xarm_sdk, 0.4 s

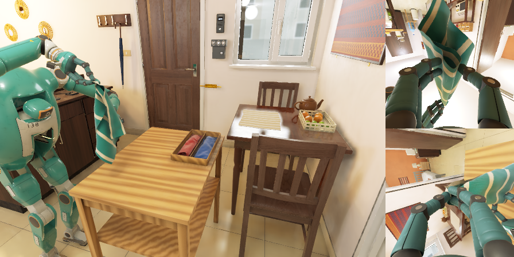R 547 -39 1218, 85 0 -53, -53 0 -85, 0, tips 0 -7 146, 12 5 148, -12 7 148. L 534 45 989, 64 -77 1, 77 63 8, 29, tips 0 23 145, 12 -23 147, -12 -22 147. Base. Camera 1179 -703 1356, -29 88 -39, 95 31 -1
right.set_servo_cartesian([546.6, -39.0, 1217.8, -122.2, 0.1, -90.0])
right.set_gripper_position(0)
right.move_thumb(0.0, -7.3, 146.0)
right.move_index(11.5, 4.7, 147.9)
right.move_middle(-11.5, 6.9, 147.6)
left.set_servo_cartesian([534.0, 45.4, 988.7, 82.9, 85.2, 32.5])
left.set_gripper_position(194)
left.move_thumb(0.0, 23.3, 145.3)
left.move_index(11.5, -23.1, 146.6)
left.move_middle(-11.5, -22.0, 146.9)
base.move(0.0, 0.0, 0.0)

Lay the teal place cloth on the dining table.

right.set_servo_cartesian([546.5, -38.9, 1217.9, -122.2, 0.1, -90.0])
right.move_thumb(0.0, 5.5, 140.3)
right.move_index(11.5, -7.0, 142.7)
right.move_middle(-11.5, -3.4, 143.0)
left.set_servo_cartesian([533.9, 45.3, 988.7, 82.8, 85.3, 32.4])
left.set_gripper_position(100)
left.move_thumb(0.0, 16.8, 145.2)
left.move_index(11.5, -15.3, 146.6)
left.move_middle(-11.5, -12.6, 146.9)
